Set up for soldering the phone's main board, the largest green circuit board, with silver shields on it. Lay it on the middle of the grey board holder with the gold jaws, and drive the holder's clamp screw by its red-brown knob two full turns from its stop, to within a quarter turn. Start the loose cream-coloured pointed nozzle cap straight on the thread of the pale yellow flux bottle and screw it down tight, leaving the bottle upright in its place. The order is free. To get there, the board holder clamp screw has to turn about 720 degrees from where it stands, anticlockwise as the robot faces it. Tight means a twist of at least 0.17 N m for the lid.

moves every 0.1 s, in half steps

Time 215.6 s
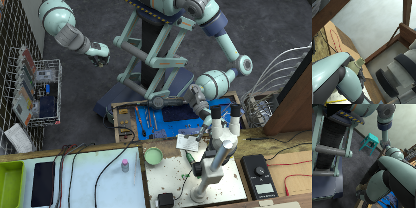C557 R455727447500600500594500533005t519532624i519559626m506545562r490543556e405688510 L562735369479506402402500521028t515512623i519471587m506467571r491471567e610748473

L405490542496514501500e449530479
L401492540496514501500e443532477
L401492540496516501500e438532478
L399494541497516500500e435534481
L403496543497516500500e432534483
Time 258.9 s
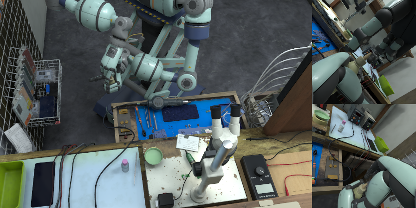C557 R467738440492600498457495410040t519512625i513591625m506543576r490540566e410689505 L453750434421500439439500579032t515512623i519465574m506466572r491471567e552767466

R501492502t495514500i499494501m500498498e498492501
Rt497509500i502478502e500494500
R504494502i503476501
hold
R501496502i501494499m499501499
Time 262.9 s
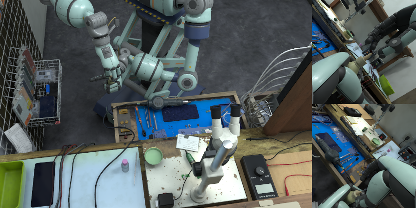C557 R467731439494599508550510414034t515521625i524571625m506570625r490540566e401690513 L453750434421500439439500579032t515512623i519465574m506466572r491471566e552767466

R501510504500466497500t500503500i500495500m500497500
R501510504500466497500t500504500
R501510504503466497500t501505499i500496499m500497499
R501512504503464497500t501516496i499492498m500492497r500500498
R501512504503464497500t500503500i500499500m500499500r500500501
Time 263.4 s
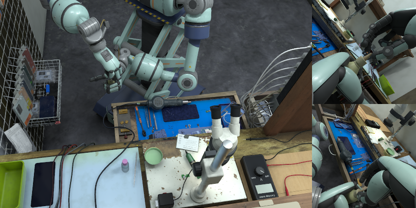C557 R467734439494600508575510435016t516533623i523564624m506564624r490540565e401695513 L453750434421500439439500579032t515512623i519465574m506466572r491471566e552767466

R501512504502466496500t500497501i500502501m500502501r500500501
R501512504502466496500r500500501
R501514504502466499500
R501512504502466499500t500498500
R501510504503466497500
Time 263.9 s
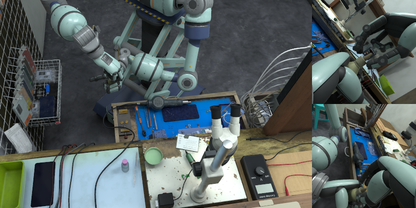C557 R466738440494600508592509461025t515527624i524567625m506567625r490540566e404700511 L453750434421500439439500579032t515512623i519465574m506466572r491471566e552767466

R501506504503466497500
R501504504500466497500
R501504504500474497500e519506485
hold
hold
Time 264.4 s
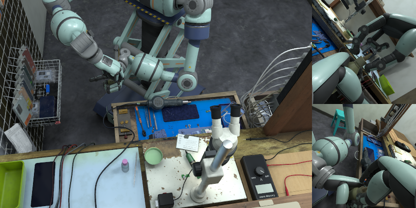C557 R466739440495600508598507481026t515526624i524567625m506567625r490540566e407702508 L453750434421500439439500579032t515512623i519465574m506466572r491471566e552767466

hold
R501498502t500501500i500499500
R497502500502500499500t500504500i500496500m500496500
R493504498505500496500t500505500i500495500m500495500
R494502499t500505500i500495500
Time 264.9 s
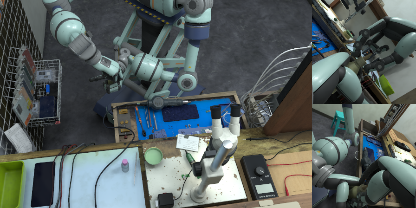C557 R465740440496599510598506481018t515530624i524563626m506564625r490540566e407702508 L453750434421500439439500579032t515512623i519465574m506466572r491471566e552767466

Rt500504500i500494500m500495500
Rt500504500i500494500m500495500
Rt499500500i500494500m500495500
Ri500500499m500495500
Rt501508497i499495498m500498498r500500499
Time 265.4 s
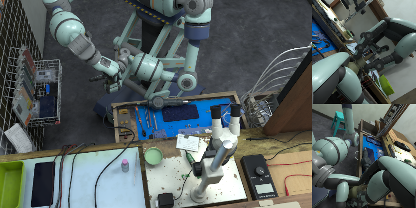C557 R465740440496599510598505481013t515530625i524559626m506558626r490540566e407702508 L453750434421500439439500579032t515512623i519465574m506466572r491471566e552767466

R501500504t502517495i498493497m500495497r500500497
hold
Ri499492498r500500497
Rr500500497
Rt501516495i498491497m499493497
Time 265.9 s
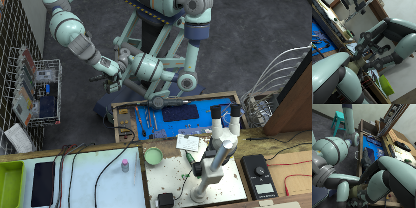C557 R465740440496599510598505481010t515533624i524558626m506559625r490540562e407702508 L453750434421500439439500579032t515512623i519465574m506466572r491471566e552767466

Rt502520493i497489496m499491496r500500497
Rt502521492r500501497
R501498502501508502500t502522492i498488496m500490496
R501498502500516503500r500501497
R503498503498524504500t502523491i498487495m500490495r500501498
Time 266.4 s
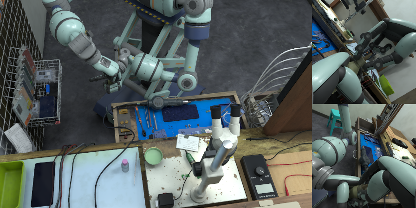C557 R465740440496599510596507474009t515534624i524558626m506559625r490541557e407702509 L453750434421500439439500579032t515512623i519465574m506466572r491471566e552767466

R501498504498530504500m499489495
R501498502498534504500t503524491r500501499
R501498502498532504500t504525490r500501499
R501498502498530504500m500488494
R501498502498528501500t506525490e492494506
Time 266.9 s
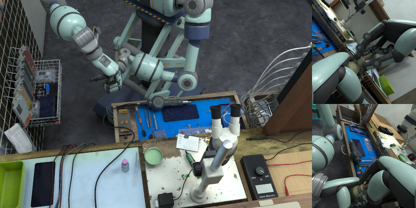C557 R465740440496599510585509448008t512534624i524556625m505559625r490543556e402701513 L453750434421500439439500579032t515512623i519465574m506466572r491471566e552767466

R501498502498518501500t507521492i497490496m500489495
Rt508523492i497489496
Rt508526490i497488495m500487494
Rt509529488i497486494m500486493
Rt510534483i496483492m500483491
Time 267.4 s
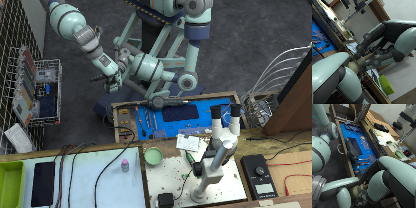C557 R465740440496599510582509444008t512534624i525556625m505559625r490543556e401699513 L453750434420500439439500580032t515512623i519465574m506466572r491471566e552767466

R503498503500504500500t510539479i495481491m499480489
R503498503500510500500t511540478i495480490
R500498503500516503500m498479488
R500498503498522504500t512541477
R501498502498526504500
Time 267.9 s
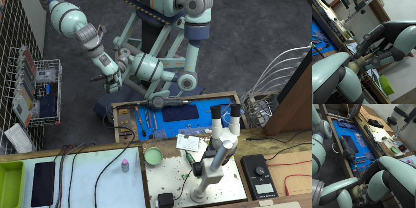C557 R465740440496599510574509433008t512535624i524557625m507559625r490543556e400698514 L453750434420500439439500580032t515512623i519465574m506466572r491471566e552767466

R501498502500528503500t511534483i496483492m498483491
R503498503500528503500t512533484i496483493
R503498503498528504500t514536481i496482492m499481490
R501498502498526504500t515540477i495480490m500479488
R501498502498524504500
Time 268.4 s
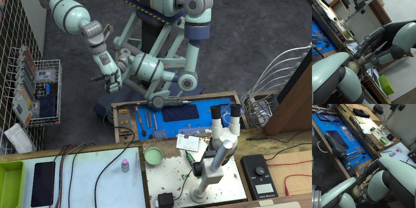C557 R465740440496599510555511417001t511538622i529554625m503554623r490543556e399696515 L453750434420500440440500580032t515512623i519465574m506466571r491471566e553767465

Rt509537479i493483491m503484491
R505498503500504500500t508534480i490484492
hold
R507498502500500500500
Rt508532482i493474489m499489493
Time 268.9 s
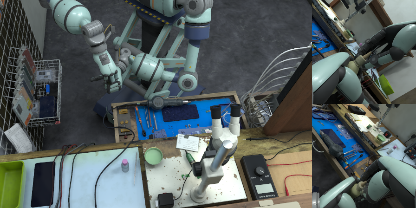C557 R465740440496599510551510415002t511540622i523563627m507551622r490543556e399696516 L453750434420500440440499580032t515512623i519465574m507467571r491471567e553767466

Ri496471488m498490494
R507496505t506525488i497478491m498493495
Rt503509497i500493498m499498499
Rt502499501i500501500m501503502
Rt502499500i500501500m501504502
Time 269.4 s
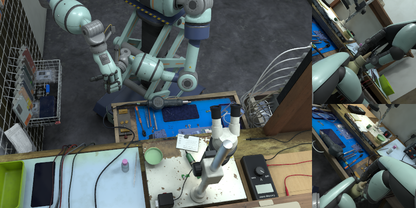C557 R465740440496599510551510415003t510538623i524564627m506549621r490543556e399696516 L453750434421500439439499579032t515512623i519465574m506466571r491471567e553767466

Rt501499500i499501500
Rt501500499i499501499m501504501
Rt501499499i499503499m501506501
Rt502494500i499505499m502513502r500499503
Rt504490501i500505499m501518503r500498506
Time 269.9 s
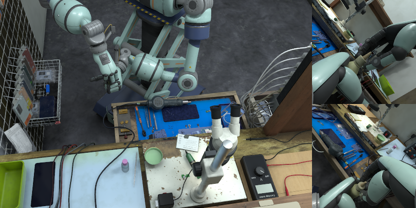C557 R465740440496599510551511415013t512534622i523568626m507556621r490542557e399696516 L453750434421500439439500579032t515512623i519465574m506466571r491471567e553767466

Rt504491502i501501500m501520504r500498508
Rt502495502i501498500m500516504
Rm499502501r500499504
Rm499495500
R504500505500494500500r500500502
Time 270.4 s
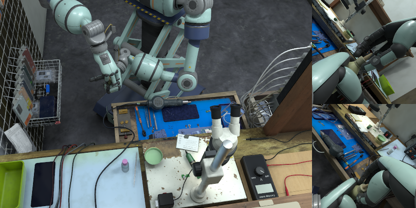C557 R465740440496599510552511415026t514527624i524567626m507569625r490540565e399696515 L453750434421500439439500579032t515512623i519465574m506466571r491471567e552767466

R505498506502488499500
R504498505500484497500
R503498503500480497500t501500500
R503500503500474497500
R503498503502466496500
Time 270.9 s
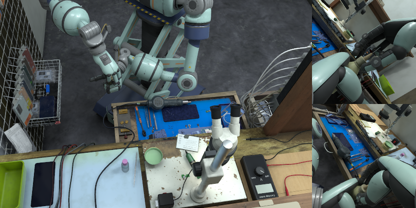C557 R466740440496599510567510427025t515527624i524567626m507567625r490540566e399697515 L453750434421500439439500579032t515512623i519465574m506466571r491471567e552767466

R503498503502452496500
R501498502503442495500e525518477
R501498502503448495500
R503498500501462494500
R503500503499480498500
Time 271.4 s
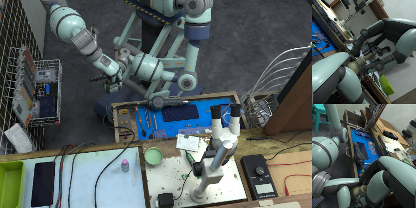C557 R466740440497599510591507460025t515527624i524567626m507567625r490540566e403701512 L453750434421500439439500579032t515512623i519465574m506466571r491471567e552767466

R503498503500492500500
hold
R501498502
hold
hold
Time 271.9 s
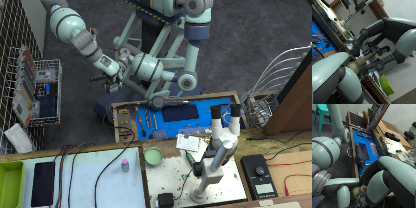C557 R466740440496599510592507462025t515527624i524567626m507567625r490540566e404701511 L453750434421500439439500579032t515512623i519465574m506466571r491471567e552767466

R500498503
R498500501
hold
hold
hold
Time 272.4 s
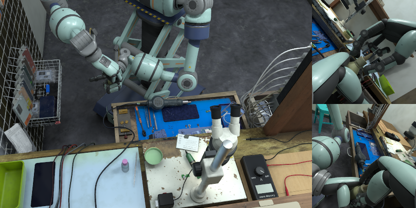C557 R465740440496599510592507462025t515527624i524567626m507567625r490540566e404701511 L453750434421500439439500579032t515512623i519465574m506466571r491471567e552767466

R500496503t500503500i500495500m500497500
R498496501t500505500i500494500m500495500
Ri500494500
Rt500504500i500493500m500495500
Rt500504500i500494500m500495500
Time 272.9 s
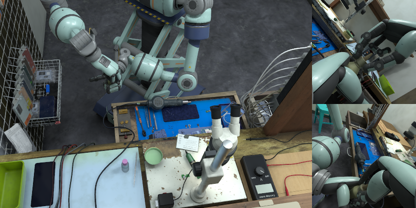C557 R465740440496599510592507462014t515532625i524560626m507562625r490540566e404701511 L453750434421500439439500579032t515512623i519465574m506466571r491471567e552767466

Rt500504500i500493499m500495500
Rt500508498i499495498m499497499
Rt502524491i497488495m499490495r500500497
Rt505538480i496482491m499483490
Rt505540478i496480490m499481489r500500497
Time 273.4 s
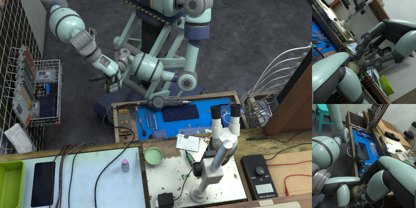C557 R465740440496599510592507462008t516535624i524557625m508560625r490540563e404701511 L453750434421500439439500579032t515512623i519465574m506466572r491471567e552767466

Rt505540478i496478490m498480489r500500497
R501498504498502501500r500500497
R501498504498508501500
R500498503500514503500r500500497
R501498502500522503500
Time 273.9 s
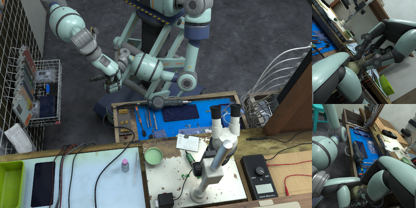C557 R465740440496599510589508455009t515534624i522556625m509560625r490540559e403701512 L453750434421500439439500579032t515512623i519465574m506466571r491471567e552767466

R501498502498526504500
R500498503498528504500m496479489r500501498
R500498503500528503500e495494504
R501498502498518501500
R501498502t509539478i497480491m498478488r500501499
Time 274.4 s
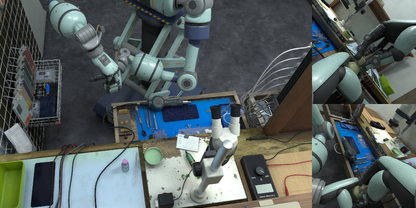C557 R465740440496599510578509438008t511535624i522555625m506561625r490541557e400698514 L453750434421500439439500579032t515512623i519465574m506466571r491471566e552767466

hold
hold
R503498503501512502500t509536481i494489495r500501499
R503498503500522503500t508529486i495494497m497480490
R503498503498528504500t508528487i495494497m497481490
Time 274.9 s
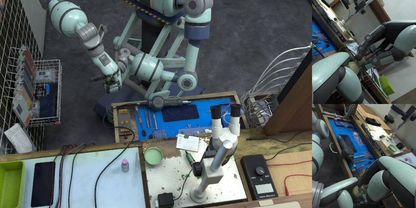C557 R465740440496599510571509430006t512536623i524553625m507562626r490543556e400698515 L453750434421500439439500579032t515512623i519465574m506467571r491471566e552767466

R503498503498526504500t510530486i497490496m498479490
R501498502500518503500t511533483i496488494m499478488 Lr500499499
Rt510537480i496486493m497475486
Rt510538478m494473484
Rm500474486
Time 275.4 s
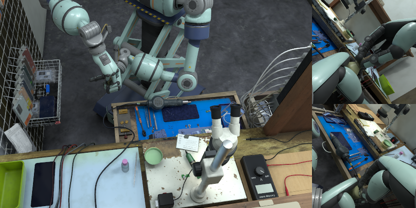C557 R465740440496599510563510423004t513537623i523551624m505562626r490543556e399696515 L453750434420501439439500580032t515512623i519465574m506467570r491471566e552767466

Rt508530486i498490496m500479490
R501498502500502500500t503510497i499497499m501492498
Rt500499500i500501500m501500500
Rt500499500m504503500
R500498503500502503500t501500499m501501499
